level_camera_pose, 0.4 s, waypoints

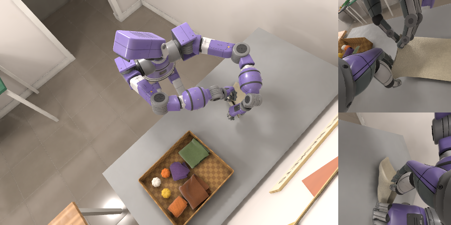R 151 1166 604, 33 91 -24, 46 7 89, 1, tips 19 43 123, 21 59 126, 4 57 125, -12 52 122. L 190 1237 534, 22 97 -1, 97 -22 -3, 39, tips 15 -20 124, 21 -74 126, 4 -74 125, -12 -74 122. Base. Camera 1311, -17 89 42, 98 19 0
R538791401533591476546507589001t500500500i500500500m500500500r500500500 L547809384522597499597478497039t500500500i500500500m500500500r500500500 B500500500

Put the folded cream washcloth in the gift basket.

R538791401534591476546507589000t499515494i499487495m501495498 L547809385522598499597478497025t500492499i500506499m500504500r500506500
